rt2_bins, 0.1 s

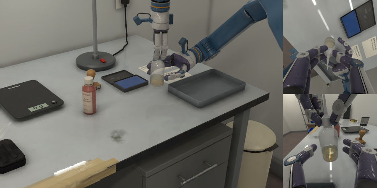R 620 178 839, 0 99 -14, 100 0 -1, 68, tips 0 -43 146, 12 42 146, -12 42 146. L 620 187 908, 0 0 -100, 85 -52 0, 11, tips 0 14 145, 12 -14 146, -12 -14 146. Camera -288 1016 1404, 68 -57 -46, -63 -77 2

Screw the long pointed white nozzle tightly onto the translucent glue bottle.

0 128 128 128 128 127 128 117 128 128 128 128 128 128 128 128 128 128 128 128 128 128 128 254 128 128 128 128 128 128 128 128 128
